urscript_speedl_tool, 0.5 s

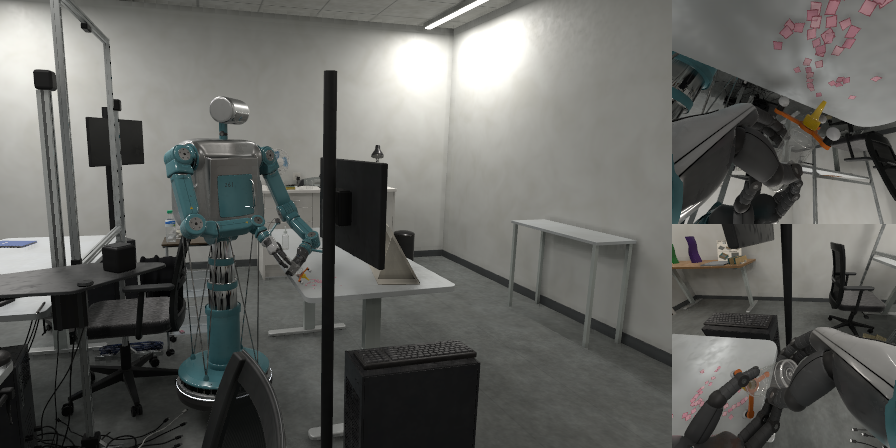R -205 515 2015, 64 75 16, 10 13 -99, 37, tips 15 22 123, 25 73 124, 5 75 125. L -178 542 2028, -13 -6 -99, 58 -82 -3, 39, tips 15 -21 124, 23 -77 125, 7 -74 125. Base. Camera 626, 0 17 99, 100 -1 0

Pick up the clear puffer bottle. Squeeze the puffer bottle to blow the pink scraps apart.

speedl(in_tool([-0.003, 0.008, -0.004, 0.02, -0.01, 0.00]), a=5) # right
rq_move(163) # right
set_thumb([0.002, -0.002, 0.003]) # right
set_index([-0.001, 0.002, 0.003]) # right
set_middle([0.002, 0.000, 0.001]) # right
speedl(in_tool([-0.001, -0.002, 0.009, 0.01, 0.00, -0.02]), a=5) # left
rq_move(189) # left
set_thumb([0.001, -0.005, 0.001]) # left
set_index([0.001, 0.003, 0.000]) # left
set_middle([0.000, 0.000, 0.000]) # left
set_base([0.000, 0.000, 0.000])
